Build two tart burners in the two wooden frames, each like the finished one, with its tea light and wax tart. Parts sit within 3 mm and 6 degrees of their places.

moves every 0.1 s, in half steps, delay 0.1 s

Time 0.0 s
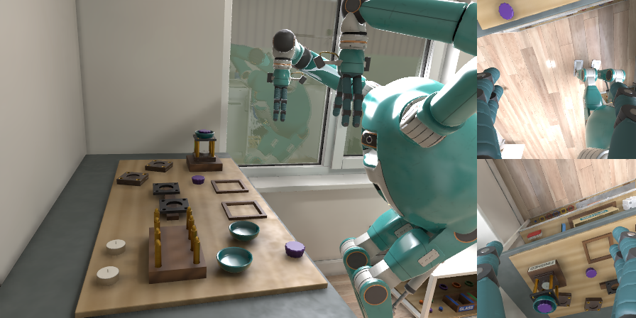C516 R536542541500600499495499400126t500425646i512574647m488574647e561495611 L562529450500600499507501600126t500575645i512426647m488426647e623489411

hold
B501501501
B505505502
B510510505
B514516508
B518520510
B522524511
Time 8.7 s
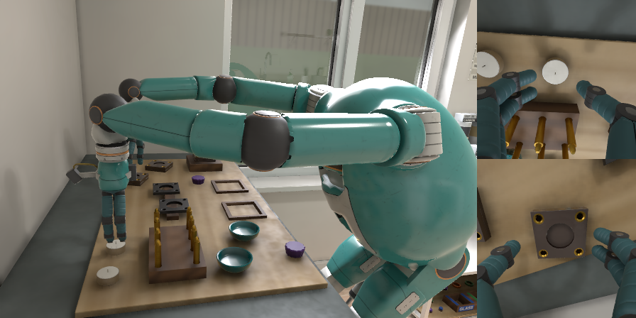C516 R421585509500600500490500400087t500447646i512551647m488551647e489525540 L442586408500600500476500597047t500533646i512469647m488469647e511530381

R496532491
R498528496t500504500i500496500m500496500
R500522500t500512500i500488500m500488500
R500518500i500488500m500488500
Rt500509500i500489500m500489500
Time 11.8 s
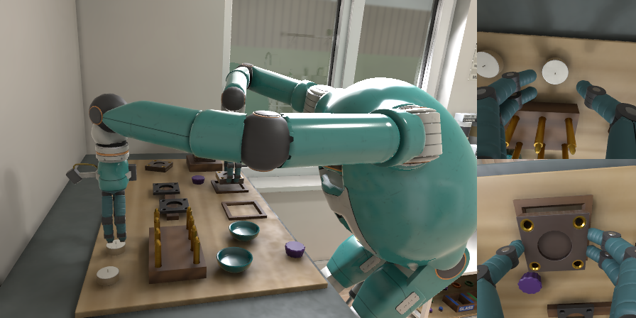C516 R498587506500600499524499403072t500453646i512542647m488542647e507515580 L442586408500600500476500597047t500533646i512469647m488469647e511530381

hold
R499508503501500497500 L497508499
R501516502 L495516498
R500518500 L495520498
R500516500 L495516498
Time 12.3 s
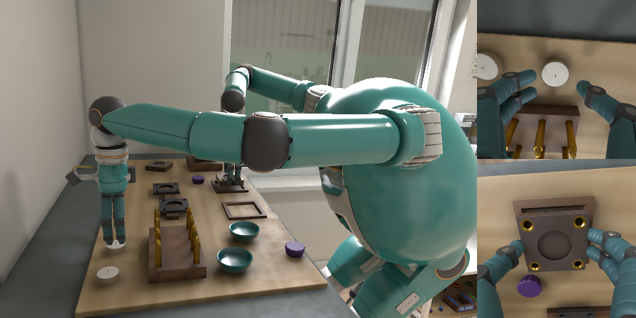C516 R498589506501600499524499403072t500453646i512542647m488542647e506516579 L441588407500600500476500597047t500533646i512469647m488469647e511531382

R500512500 L497520499
R500508500 L500524500t500495500i500504500m500504500
R500504500 L500524500t500488500i500512500m500512500
L500518500t500488500
R500500500 Li500508500m500508500
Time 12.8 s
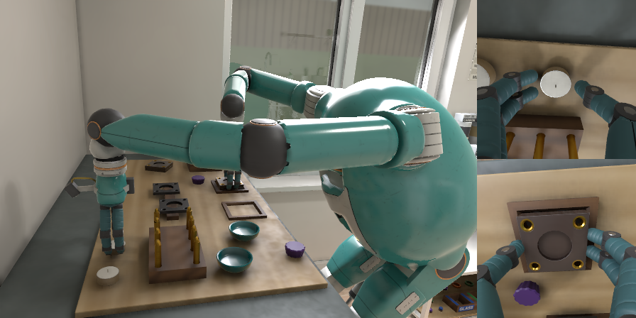C516 R498592506501600499524499403072t500453646i512542647m488542647e506517579 L441593407500600500476500597039t500529646i512472647m488472647e511534382

Lt500497498i500501499m500501499
Lt500494497i500503498m500504498
hold
Lt500492498i500505499m500506499
hold
Rt500505500i500496500m500496500 L501498502
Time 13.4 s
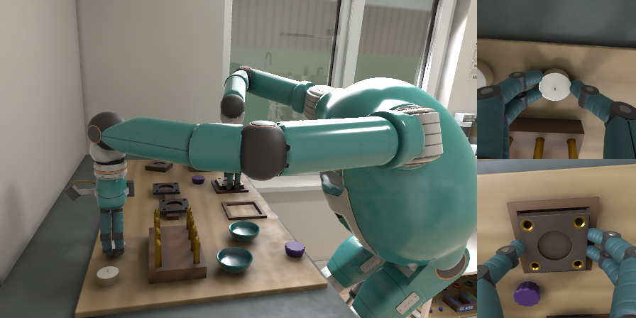C516 R498592506501600499524499403072t500453646i512542647m488542647e506518579 L441594407500600500476500597031t500524645i512476646m488476646e511534382

Rt500502500i500499500m500499500 L507480510
Rt500499500i500501500m500501500 L511458521500498500500
Rt500498500i500502500m500502500 L520434537500494500500
Rt500497500i500503500m500503500 L529420551500492500500
Rt500496500i500505500m500505500 L531412556500492500500
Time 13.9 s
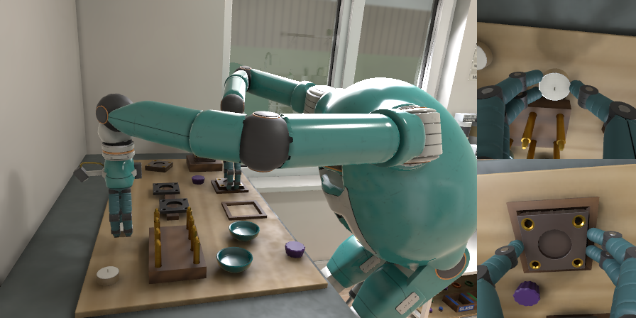C516 R498592506501600499524499403075t500451646i512544647m488544647e506518579 L444584413500600500473500596030t500524645i512476647m488476647e511531381

R498498501t500496500i500507500m500507500 L533418560499492498500
R488480507502502499500t500498500 L539446575499488498500
R474460516500506500500t500499500i500504500 L547482587499486498500
R451446528500510500500 L553506591500486500500
R434440540500512500500 L553514592500486500500
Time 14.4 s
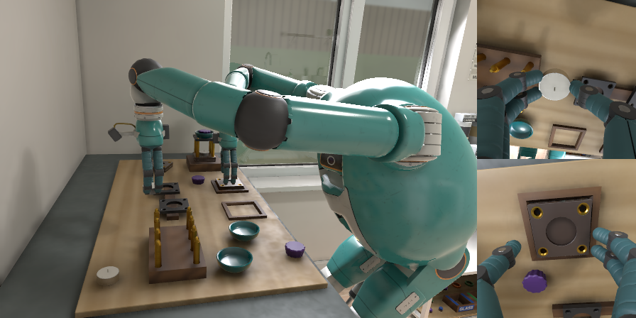C516 R494586508501600499521499402086t500448646i512551647m488551647e507516580 L455570433500600499463501593030t500524645i512476647m488476647e510523384

R425438544500512500500e522474516 L552518595501486497500
R422438547500514500500m500501500 L552520595501486497500
R420436548502514499500 L552518595500486500500
R422438547503514501500 L552518595500486500500
R420446546501516502500 L553518597500486500500
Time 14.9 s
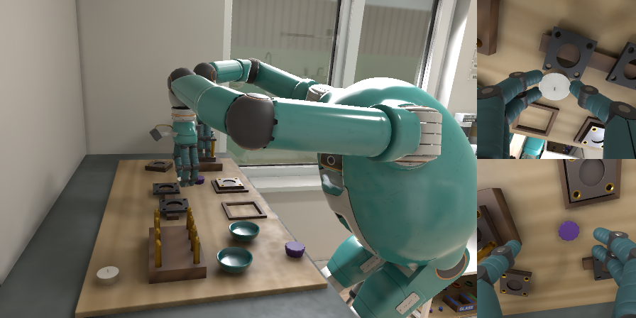C516 R473569521502600500508499400086t500448646i512551647m488551647e512510584 L470575458500600500452501587030t500524645i512476647m488476647e507525393

R420462548501516502500 L553518592500484500500
R420504548501514502500 L554518594500484500500
R420544548501514502500 L553518597502486499500
R420566548503514501500e477524482 L553518597502486499500
R422566547503514501500e474522476 L552518593500486500500
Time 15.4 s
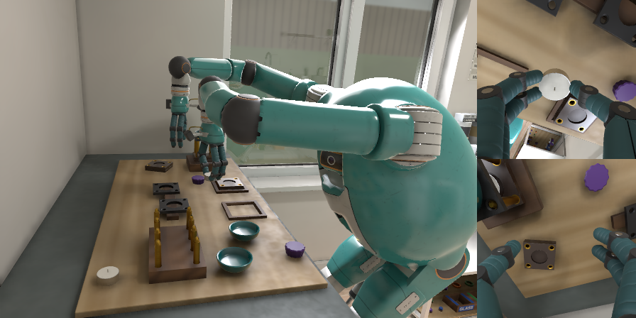C516 R452569534501600499494499400086t500448646i512551647m488551647e510512582 L485580484501600500440500580030t500524645i512476647m488476647e504527411

R425564544501514502500 L550516589500486500500
R431560541501514502500 L548516584500488500500
R446548532501510502500 L537518565500490500500
R467534519501506502500 L524518540500494500500t500494499m500507498
R484518509 L512510519502496499500
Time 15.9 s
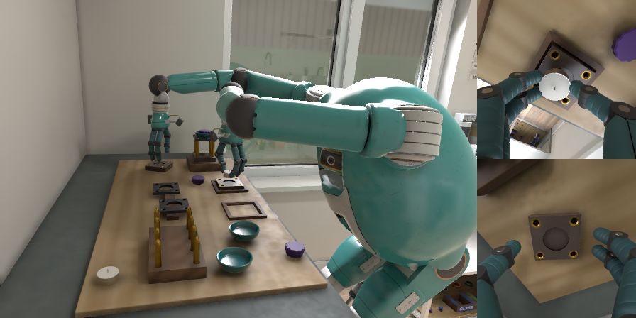C516 R434585544501600500483500402086t500448646i512551647m488551647e502520574 L497585506501600499431501573030t500524645i512476647m488476647e506529432

hold
hold
hold
L494510501
L488520503499500503500
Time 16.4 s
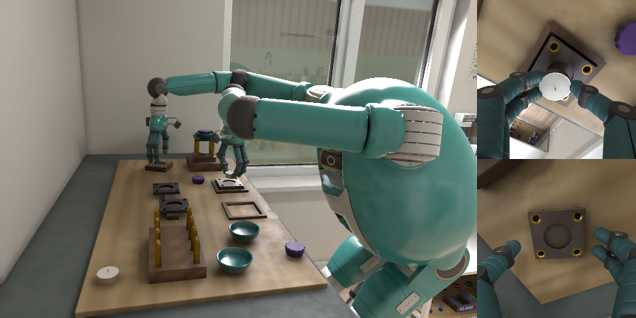C516 R433586545501600500483500402086t500448646i512551647m488551647e501521574 L498586507501600500431500572031t500524646i512477647m488476647e506530433

L493522503
L499516503
L500512500
L500508500
L500504500
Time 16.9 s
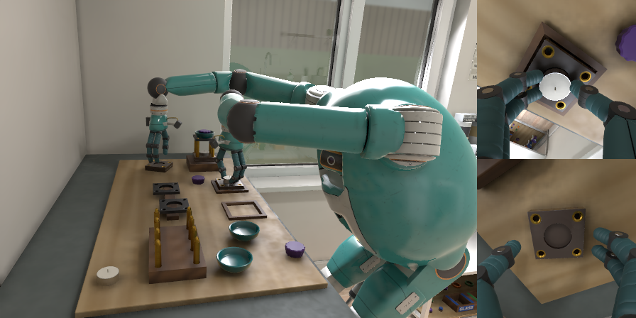C516 R433586545501600500483500402086t500448646i512551647m488551647e501521574 L496590507500600500431500572031t500524646i512477647m488476647e507532433

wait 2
Lt500495498i500503499m500505499
Lt500498500i500501500m500502500
Lt500501500i500499500m500499500
Lt500502500i500498500m500498500
Lt500503500i500496500m500496500
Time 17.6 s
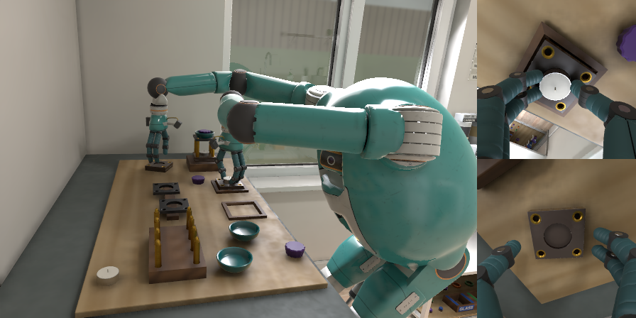C516 R433586545501600500483500402086t500448646i512551647m488551647e501521574 L496590507500600500431500572033t500525646i512476647m488475647e507532433

L500496500t500504500i500495500m500496500
L500476500t500506500i500495500m500495500
L499456492
L490456456497494499500i500498500
L481468421497490497500t500494500i500505500m500505500
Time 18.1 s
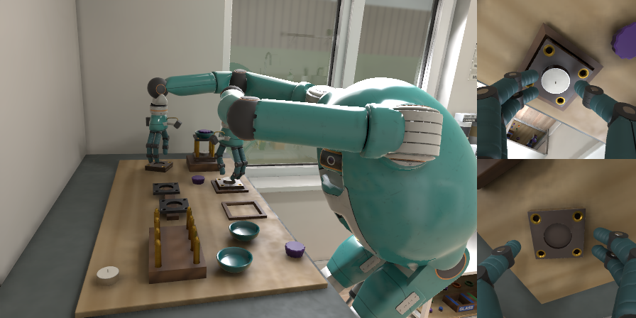C516 R433586545501600500483500402086t500448646i512551647m488551647e501521574 L496584506500600500430500572045t500532646i512470647m488470647e506528430

L476476399497486497500i500504500m500505500
L476480395498486496500t500495498i500504499m500504499
L475480393497486497500t500496500i500503500m500503500e502484401
L475480393497486497500t500494500i500505500m500505500
L476478395497486497500t500496500
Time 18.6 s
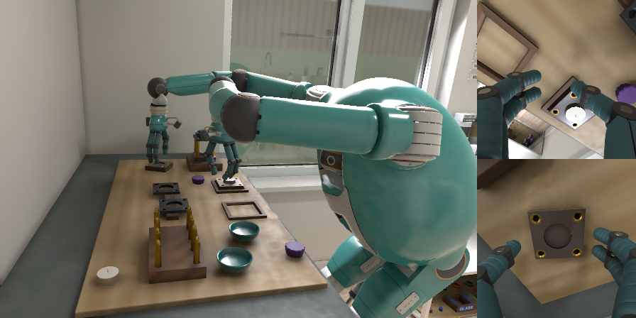C516 R433586545501600500483500402086t500448646i512551647m488551647e501521574 L490579481502600498423503563034t500526645i512474646m488474646e505526410

L476480395498486496500t500496500i500505500m500505500
L476480395497486497500t500498499i500501499m500502499
L476482395497486497500t500494498i500503499m500504499
L475484393498484495500t500499500i500501500m500501500
L475488393498484495500t500497499i500503499m500503499
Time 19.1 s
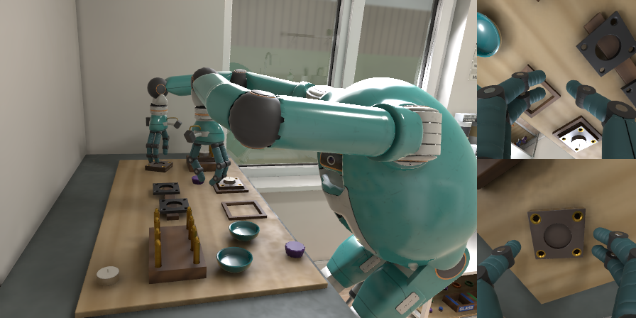C516 R433586545501600500483500402086t500448646i512551647m488551647e501521574 L483573452505600496415506552023t500520645i512479646m488480646e510523387

L477492397497486497500t500496499i500504499m500504499
L478496405497488499500t500500501i500500501m500500501
L482506429499490498500t500498500i500501500m500501500
L489514455499494498500t500504501i500499501m500498501
L495510478t500503501
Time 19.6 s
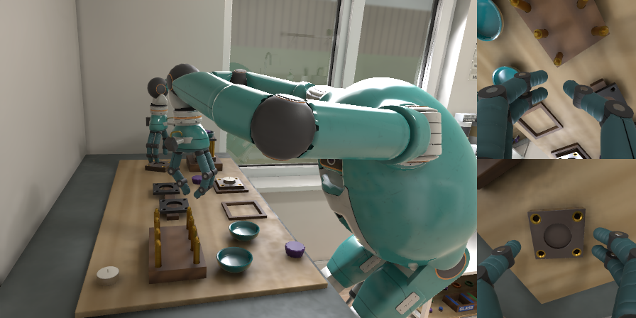C516 R433585545501600500483500402086t500448646i512551647m488551647e501521574 L477572427508600496409510541018t500517645i512481646m488482646e517523371

hold
hold
hold
hold
L500514504
L500528509500498500500
